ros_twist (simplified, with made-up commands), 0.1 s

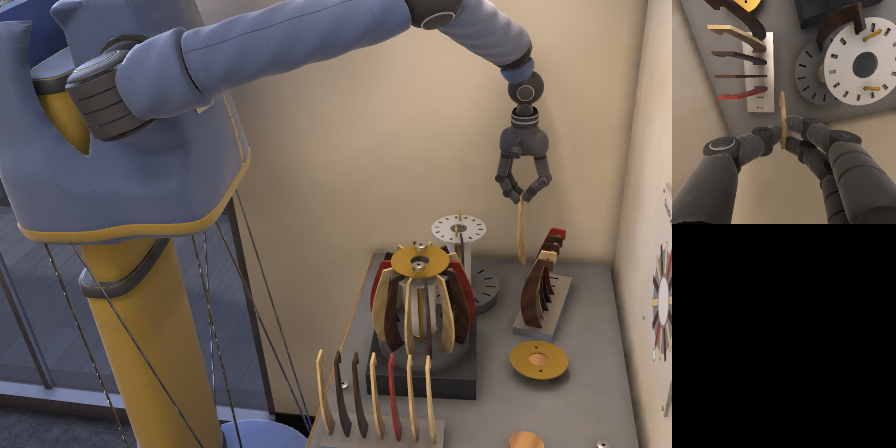R 810 186 262, 1 0 -100, -93 36 -1, 0, tips 0 -11 176, 15 10 177, -15 9 178. Base. Camera 677 -1302 1071, -19 84 -51, 98 16 -10

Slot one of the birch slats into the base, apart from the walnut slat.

twist: {linear: {x: -0.018, y: -0.011, z: -0.002}, angular: {x: -0.03, y: 0.00, z: 1.79}}
gripper: {position: 0.000}
thumb: {thumb_x: 0.000, thumb_y: 0.000, thumb_z: 0.000}
index: {index_x: 0.000, index_y: 0.000, index_z: 0.000}
middle: {middle_x: 0.000, middle_y: 0.000, middle_z: 0.000}
cmd_vel: {linear: {x: 0.000, y: 0.000}, angular: {z: 0.00}}
